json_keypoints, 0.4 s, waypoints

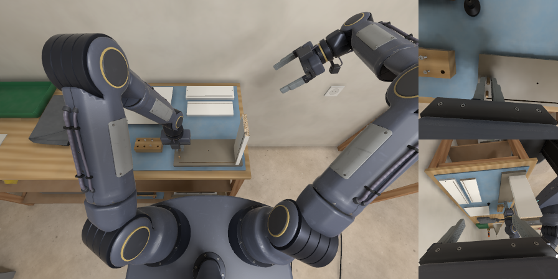R 544 -252 312, -1 71 -70, -100 -1 0, 108. L 398 130 49, 0 0 -100, 0 -100 0, 13. Base. Head 0 60. Camera 40 -1 746, 50 0 -87, 0 -100 0
{"right": {"points": [544.2, -337.1, 396.8, 607.5, -251.3, 312.4, 479.6, -252.3, 312.4]}, "left": {"points": [397.2, 130.0, 169.2, 397.8, 113.7, 49.2, 397.7, 146.5, 49.2]}, "base": [0.0, 0.0, 0.000], "head": [0.002, 1.045]}

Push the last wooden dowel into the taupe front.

{"right": {"points": [544.5, -337.0, 396.8, 607.8, -251.2, 312.4, 479.9, -252.2, 312.4]}, "left": {"points": [397.5, 129.7, 173.5, 398.1, 109.2, 53.4, 397.9, 150.4, 53.5]}}
